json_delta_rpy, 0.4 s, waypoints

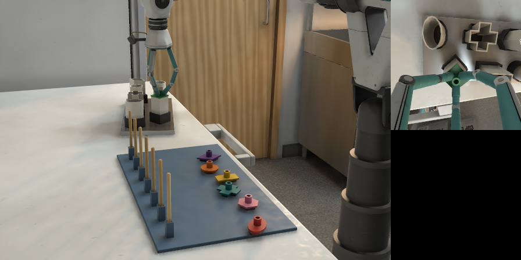R 446 -513 977, -1 -2 -100, -68 -73 2, 11, tips 0 -11 199, 10 6 199, -11 7 199. Base. Camera 903 1022 1425, -33 -88 -34, -94 35 0

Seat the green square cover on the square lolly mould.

{"arm": {"grip": 0.10, "thumb": {"thumb_x": 0.0, "thumb_y": -3.4, "thumb_z": 0.0}, "index": {"index_x": 2.9, "index_y": 1.8, "index_z": 0.0}, "middle": {"middle_x": -3.1, "middle_y": 1.4, "middle_z": 0.1}}, "base": {"forward": 0.0, "left": -0.6, "turn_left": 0.0}}
